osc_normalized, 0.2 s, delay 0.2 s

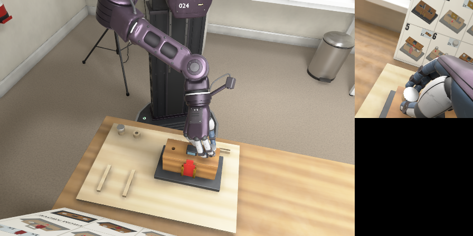R 675 -92 124, 23 35 -91, 84 -55 0, 19, tips 13 23 104, 20 53 105, 5 54 105, -9 35 49, -18 34 44. Camera 1034 -285 649, -66 18 -73, 23 97 4

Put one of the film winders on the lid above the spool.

[0.004, 0.005, -0.029, -0.007, 0.000, 0.008, 0.91, 0.000, 0.000, 0.000, 0.000, 0.000, 0.000, 0.000, 0.000, 0.000, 0.000, 0.000, 0.000, 0.000, 0.000, 0.000]
